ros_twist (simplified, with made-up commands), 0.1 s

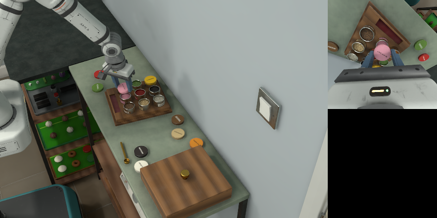R 555 -1 103, 12 10 -99, -68 73 -1, 49. Base. Camera 319 -1281 1186, 22 70 -68, 94 -33 -4

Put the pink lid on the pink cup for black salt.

twist: {linear: {x: -0.017, y: -0.006, z: -0.133}, angular: {x: 0.00, y: 0.00, z: 0.00}}
gripper: {position: 0.037}
cmd_vel: {linear: {x: 0.000, y: 0.000}, angular: {z: 0.00}}
